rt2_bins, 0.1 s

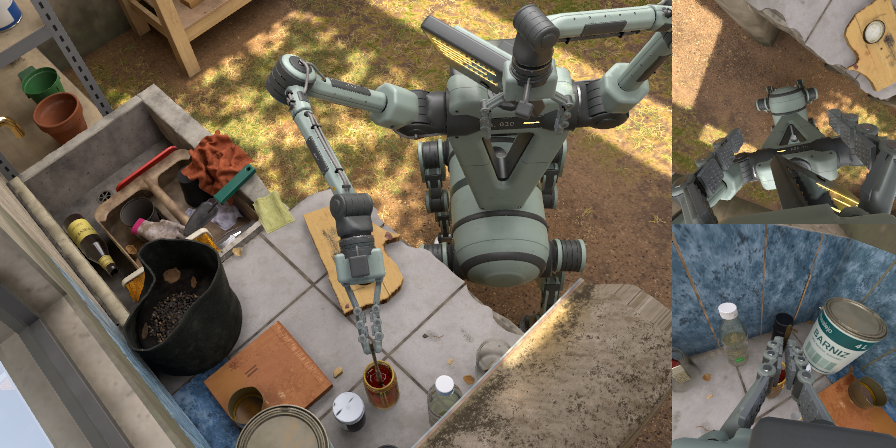R 702 -294 214, 87 12 -47, 14 -99 0, 5. L 333 -11 325, 0 0 -100, 0 -100 0, 116. Camera 1181 -175 1303, -55 -15 -82, -5 99 -14

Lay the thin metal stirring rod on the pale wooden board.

0 128 128 143 128 128 128 255 128 128 128 128 128 128 0
